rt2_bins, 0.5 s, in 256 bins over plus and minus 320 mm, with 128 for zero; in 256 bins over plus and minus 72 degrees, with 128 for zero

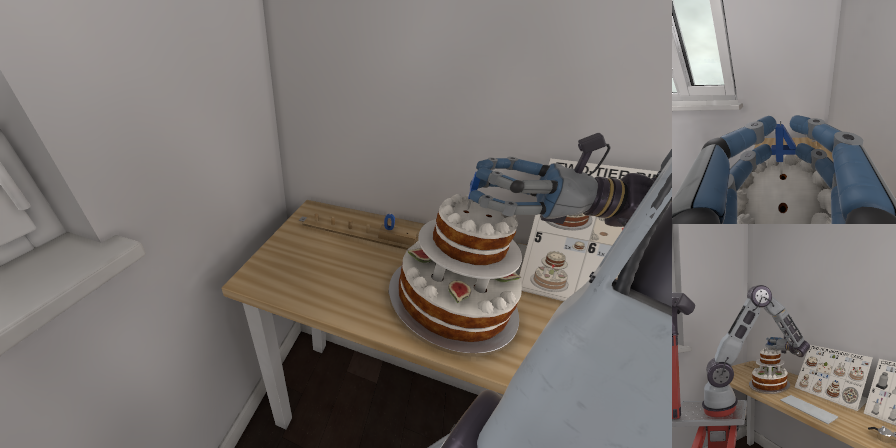R 616 -262 292, 74 67 -1, 67 -74 1, 14, tips 18 -15 145, 18 14 145, -18 21 146, -18 -22 146. Base. Head -26 34. Camera 323 152 507, 74 -36 -57, -43 -90 0

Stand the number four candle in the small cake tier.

0 129 129 123 110 146 128 228 128 128 128 128 128 128 128 128 128 128 128 128 128 128 128 128 128
